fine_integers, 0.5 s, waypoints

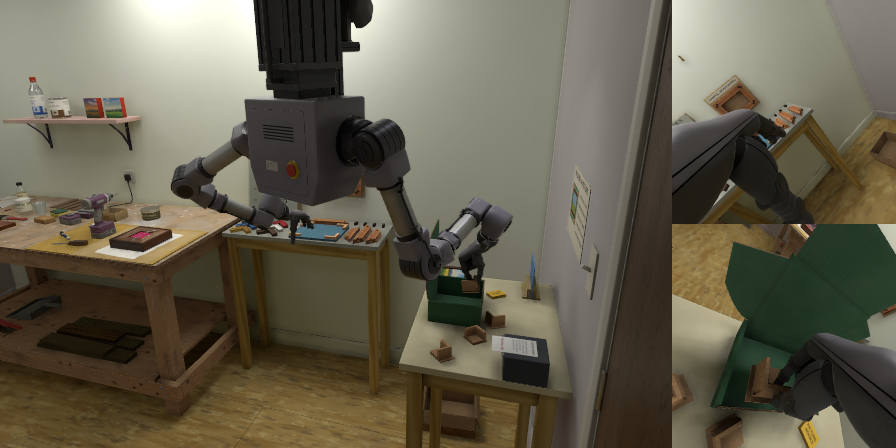R 459 -267 141, 10 -19 -98, -4 98 -20, 0, tips 14 35 124, 21 55 126, 5 45 62, -12 43 55, -28 40 51. L 319 430 173, 26 4 -97, -95 -17 -26, 96, tips 15 12 123, 26 -105 124, 5 -106 125, -16 -106 122, -40 -102 103. Base. Camera -806 -951 811, 65 68 -32, 71 -70 -4
45942,-26707,14103,-722,30284,-2971,19,1400,3487,12421,2108,5480,12604,500,4532,6249,-1178,4281,5538,-2762,3953,5062,31922,43009,17291,-22459,18833,-2500,9600,1503,1199,12308,2592,-10545,12443,500,-10622,12529,-1612,-10633,12168,-3973,-10205,10317,0,0,0

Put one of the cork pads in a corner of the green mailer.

44491,-25771,12470,-3935,30329,-2337,0,1730,4651,12092,2004,4229,12087,500,4451,6317,-1158,4201,5613,-2729,3915,5090,31930,43001,17292,-22458,18832,-2504,9600,1500,1194,12310,2591,-10540,12445,500,-10616,12531,-1612,-10632,12169,-3972,-10200,10319,-3,9,0
